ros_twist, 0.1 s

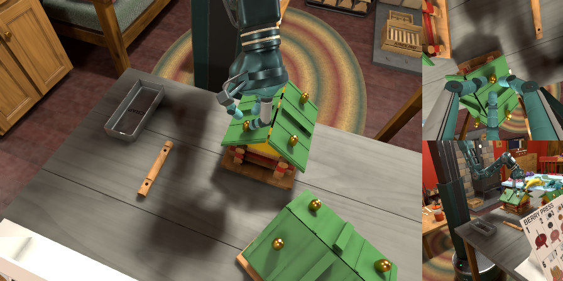R 480 -28 177, 0 0 -100, -98 -22 0, 25, tips 0 -21 153, 18 10 152, -18 10 152. Base. Camera 818 -150 590, -56 7 -82, 10 99 2

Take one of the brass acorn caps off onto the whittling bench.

twist: {linear: {x: -0.001, y: -0.003, z: -0.069}, angular: {x: 0.00, y: 0.00, z: 0.00}}
gripper: {position: 0.025}
thumb: {thumb_x: 0.000, thumb_y: 0.000, thumb_z: 0.000}
index: {index_x: 0.000, index_y: 0.000, index_z: 0.000}
middle: {middle_x: 0.000, middle_y: 0.000, middle_z: 0.000}
cmd_vel: {linear: {x: 0.000, y: 0.000}, angular: {z: 0.00}}
